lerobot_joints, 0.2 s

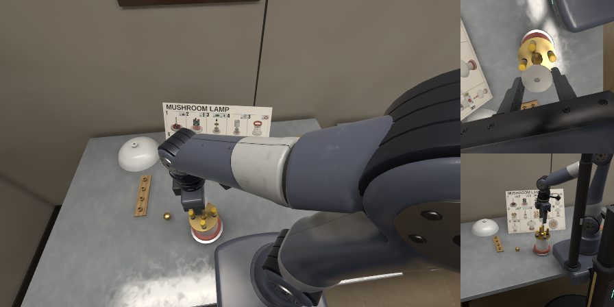R joints -48 4 115 0 61 -42, 245 204 239, 0 0 -100, -100 0 0, 47. Torso joints 512. Base. Head -7 53. Camera 14 145 750, 60 -7 -80, -12 -99 0
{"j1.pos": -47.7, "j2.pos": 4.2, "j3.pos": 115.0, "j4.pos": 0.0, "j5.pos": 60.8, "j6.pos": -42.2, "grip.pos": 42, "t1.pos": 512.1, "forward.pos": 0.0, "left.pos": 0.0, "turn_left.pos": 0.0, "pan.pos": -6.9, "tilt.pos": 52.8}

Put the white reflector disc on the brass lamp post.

{"j1.pos": -47.6, "j2.pos": 5.0, "j3.pos": 115.6, "j4.pos": 0.0, "j5.pos": 59.5, "j6.pos": -42.3, "grip.pos": 33, "t1.pos": 512.1, "forward.pos": 0.1, "left.pos": 0.0, "turn_left.pos": 0.0, "pan.pos": -7.0, "tilt.pos": 52.7}
